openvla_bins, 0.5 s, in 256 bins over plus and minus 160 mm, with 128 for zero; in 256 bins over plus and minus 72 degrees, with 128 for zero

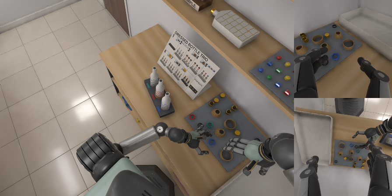R 385 235 682, 3 43 90, -71 -63 32, 126, tips 0 -75 145, 23 74 147, 0 74 147, -23 74 147. L 338 259 988, 83 31 46, -14 92 -36, 78, tips 0 48 145, 23 -47 147, 0 -47 147, -23 -103 129. Base. Camera 1155, -3 -43 -90

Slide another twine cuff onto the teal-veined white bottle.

129 128 128 128 128 128 255 128 128 128 128 128 128 128 128 128 128 128 128 215 163 133 128 137 147 158 128 128 128 128 128 128 128 128 128 128 128 128 128 128 128
